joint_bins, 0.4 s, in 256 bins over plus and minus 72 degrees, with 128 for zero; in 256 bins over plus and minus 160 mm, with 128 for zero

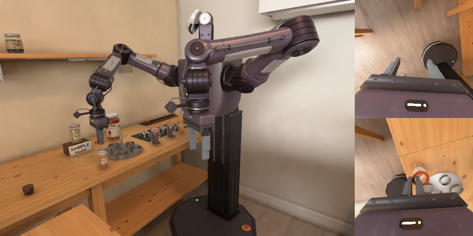R joints -55 141 39 98 -59 22 148, 511 -267 141, 1 0 -100, -8 -100 0, 8. L joints 138 53 -132 111 -79 24 118, 446 288 233, -1 0 -100, -38 -93 0, 73. Torso joints 618. Base. Camera 912 692 494, -66 -70 -25, -72 69 -3

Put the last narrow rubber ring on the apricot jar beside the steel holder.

128 128 128 128 129 128 126 0 128 128 128 128 128 128 128 169 128 128 128 128
